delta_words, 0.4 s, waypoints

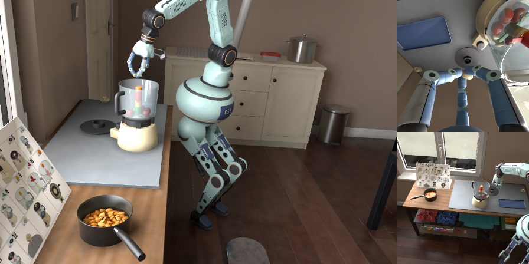R -240 407 1567, -27 96 2, -56 -13 -82, 9, tips 0 -10 144, 12 6 144, -12 5 145. Base. Camera 694, 3 39 92, 100 -9 0

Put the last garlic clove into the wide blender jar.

R left 1 up 49 near 112 ccw 7 tipleft 5 close 8t501501500i491499496m509499496 B500500500
